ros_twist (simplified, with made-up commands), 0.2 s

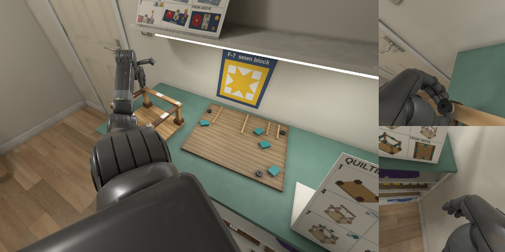R 277 -376 204, -25 4 -97, 95 -16 -26, 96, tips 15 -12 123, 21 106 124, 4 106 125, -13 107 122, -28 104 102. L 153 862 169, 2 6 -100, -35 -94 -6, 20, tips 17 -30 124, 23 -66 125, 6 -65 125, -9 -40 63, -21 -39 57. Base. Head 62 46. Camera 28 73 618, 32 61 -72, 88 -47 0

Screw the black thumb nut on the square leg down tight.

right_twist: {linear: {x: 0.000, y: 0.000, z: 0.000}, angular: {x: 0.00, y: 0.00, z: 0.00}}
right_gripper: {position: 0.096}
right_thumb: {thumb_x: 0.000, thumb_y: 0.000, thumb_z: 0.000}
right_index: {index_x: 0.000, index_y: 0.000, index_z: 0.000}
right_middle: {middle_x: 0.000, middle_y: 0.000, middle_z: 0.000}
right_ring: {ring_x: 0.000, ring_y: 0.000, ring_z: 0.000}
right_little: {little_x: 0.000, little_y: 0.000, little_z: 0.000}
left_twist: {linear: {x: -0.004, y: 0.000, z: 0.000}, angular: {x: 0.01, y: 0.01, z: -1.87}}
left_gripper: {position: 0.005}
left_thumb: {thumb_x: 0.000, thumb_y: 0.000, thumb_z: 0.000}
left_index: {index_x: 0.000, index_y: 0.000, index_z: 0.000}
left_middle: {middle_x: 0.004, middle_y: 0.006, middle_z: 0.000}
left_ring: {ring_x: 0.000, ring_y: 0.000, ring_z: -0.006}
left_little: {little_x: -0.001, little_y: 0.001, little_z: -0.005}
cmd_vel: {linear: {x: 0.000, y: 0.000}, angular: {z: 0.00}}
head: {pan: 0.00, tilt: 0.00}
